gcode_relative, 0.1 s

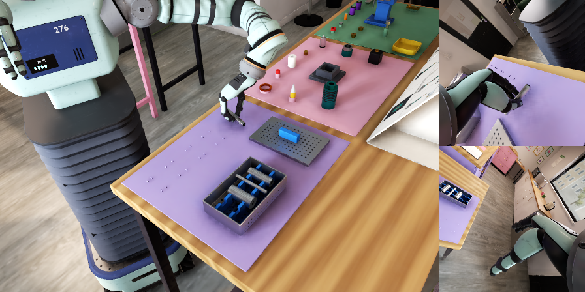R 403 -38 321, 0 0 -100, 100 0 0, 81, tips 13 -10 103, 18 89 104, 3 89 105. L 377 354 29, 0 0 -100, -10 99 0, 7, tips 13 -27 104, 18 -47 106, 4 -46 106. Base. Camera 1023 58 571, -69 27 -67, 43 90 -8

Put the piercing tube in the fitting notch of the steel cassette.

T2 G91 G1 X2.3 Y-1.2 Z14.0 A0.0 B0.0 C0.0 S0.0
